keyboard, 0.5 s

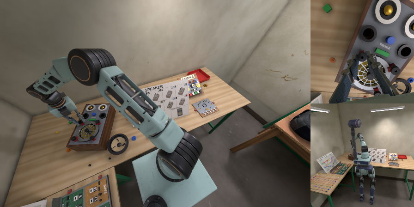R -487 593 320, 0 100 -1, 74 0 67, 23. Base. Head -24 52. Camera 1549, 0 79 61, 100 0 0

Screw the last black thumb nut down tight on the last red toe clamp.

> a1 r1 e57 x10
